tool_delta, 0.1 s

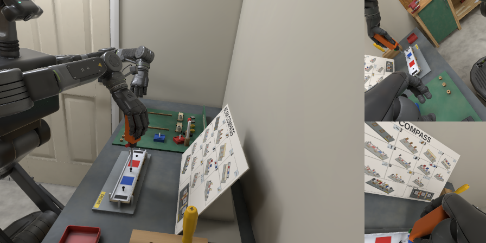R -114 391 726, 2 100 1, 84 -1 -54, 35, tips 15 21 124, 21 72 126, 4 72 126, -12 71 121, -28 68 109. L -175 431 1096, 0 100 -1, 6 1 100, 25, tips 15 -26 125, 24 -67 125, 6 -67 125, -10 -40 66, -21 -39 59. Base. Camera 593, 5 43 90, 99 -11 0

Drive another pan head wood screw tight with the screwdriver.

R500500504500500500485t499543482i499473491m501486495r501490497l500500500 L500500500500500500499t500499499m500500500r500500500l500500500 B500500500
